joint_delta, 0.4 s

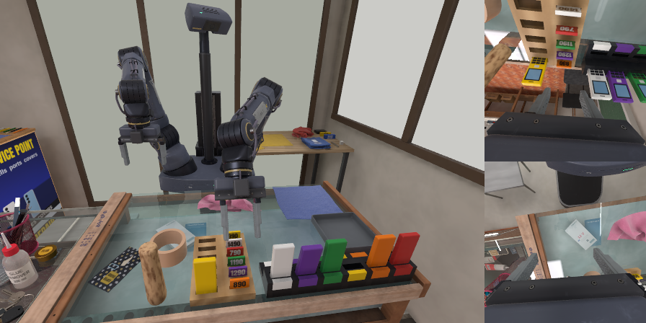R joints -51 10 -39 103 -14 74 17, 387 -183 1101, 0 0 -100, 0 100 0, 110. L joints -12 48 7 60 -45 49 35, 718 118 1069, 57 3 -82, -6 100 0, 57. Torso joints 531. Base. Camera 1100 83 1405, -91 8 -40, 8 100 2

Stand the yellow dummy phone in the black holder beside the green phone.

L431582489417487532551500 B500500500
